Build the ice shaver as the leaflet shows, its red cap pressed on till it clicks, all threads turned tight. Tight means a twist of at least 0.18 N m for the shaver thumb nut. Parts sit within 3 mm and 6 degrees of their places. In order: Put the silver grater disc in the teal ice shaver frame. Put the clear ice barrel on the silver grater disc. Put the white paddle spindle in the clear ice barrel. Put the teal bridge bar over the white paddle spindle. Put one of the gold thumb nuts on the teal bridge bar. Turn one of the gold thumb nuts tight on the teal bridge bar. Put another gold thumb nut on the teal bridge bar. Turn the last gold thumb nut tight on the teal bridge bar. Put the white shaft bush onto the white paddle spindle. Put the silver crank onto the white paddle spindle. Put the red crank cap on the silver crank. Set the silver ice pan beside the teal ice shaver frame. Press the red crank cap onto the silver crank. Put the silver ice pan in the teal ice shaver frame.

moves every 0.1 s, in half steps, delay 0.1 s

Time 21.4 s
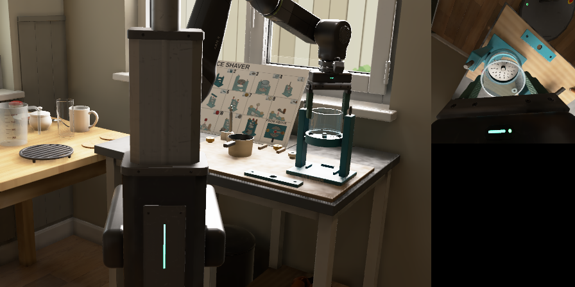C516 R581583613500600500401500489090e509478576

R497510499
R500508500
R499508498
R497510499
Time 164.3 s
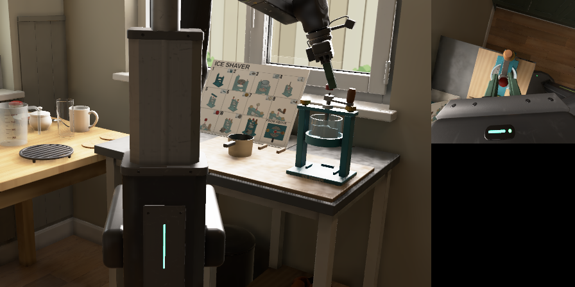C516 R584561612533594492476500403020e494472568

R500500500499500498500
R500504500
R498508501
R498510501
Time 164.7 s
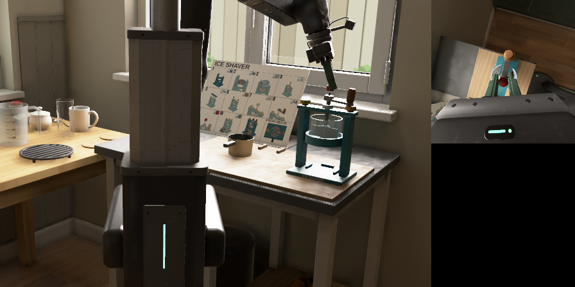C516 R584562612534594492476500403020e494472569

R497510499
R497508499
R497508499
R497508499
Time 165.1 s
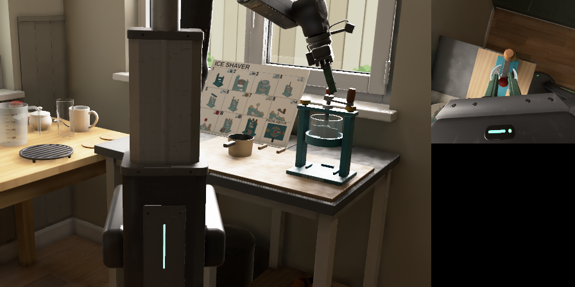C516 R584564612533594492476500403020e495472569

R497506499
R497504499
R497506499
R499508498
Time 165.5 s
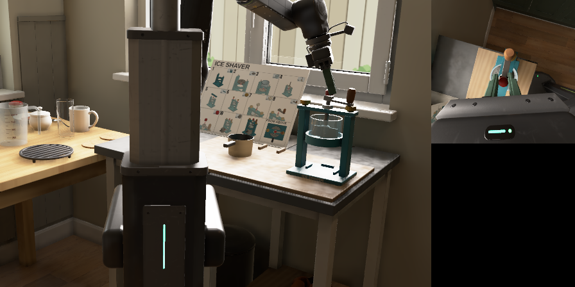C516 R584564612534594492476500403020e495472569

R499510498
R499512498
R500514500
R500514500
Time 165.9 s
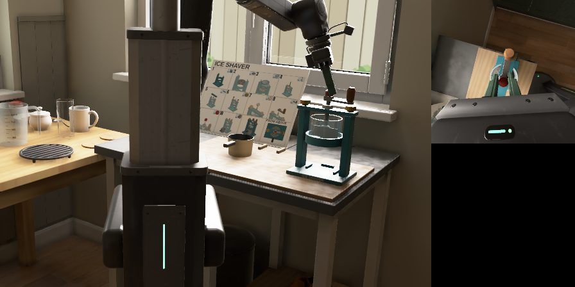C516 R584565612534594492476500403020e495472569

R499518498
R500500500
hold
R500500500
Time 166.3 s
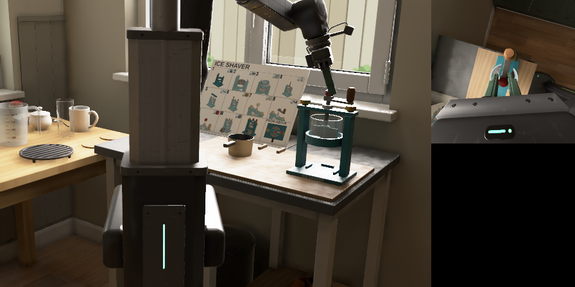C516 R584565612533594492476500403020e495472570

hold
hold
hold
R497500497500508500500
R497500497500516500516
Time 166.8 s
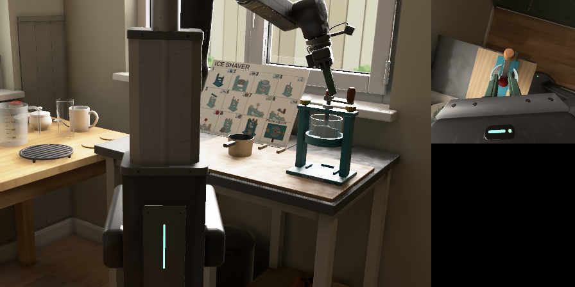C516 R584565612533594492475500403020e495472570

R498500496500514500500
hold
hold
hold
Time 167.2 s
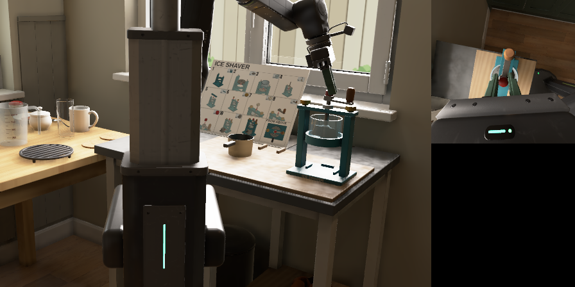C516 R584565612533594489468500405035e496473570

hold
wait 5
R496500502
hold
hold
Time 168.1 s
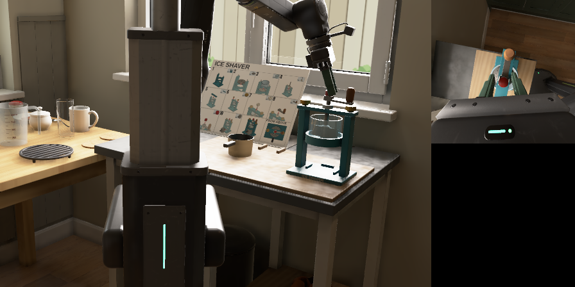C516 R584565612533594489468500405036e496473570

R497498499
hold
R496496500
R494488500501498497500
R486480504505500496500
R470472512517504495500
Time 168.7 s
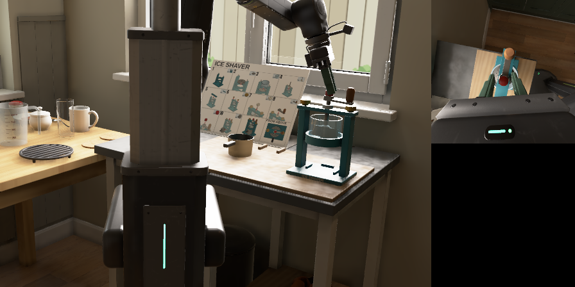C516 R583563612534594491468502405036e494472569

R455472523534510494500
R435496531551522498500
R422522537561534507500
R418534538564538513500
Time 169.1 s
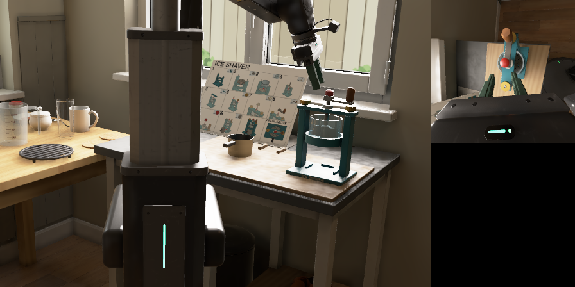C516 R570562619535592517454533417036e483469559

R417534541563540517500
R417534539562542520500
R418534536559542523500
R418534536555542527500
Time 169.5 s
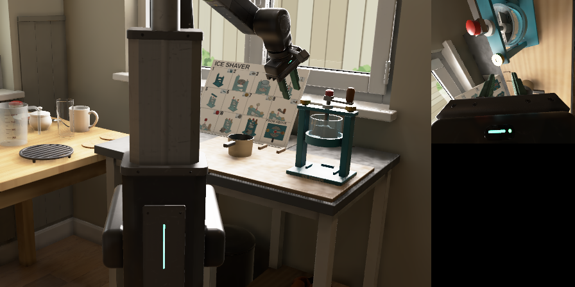C516 R553569627533582547428554456036e476468551

R423532534549538529500
R450520521532524519500
hold
hold
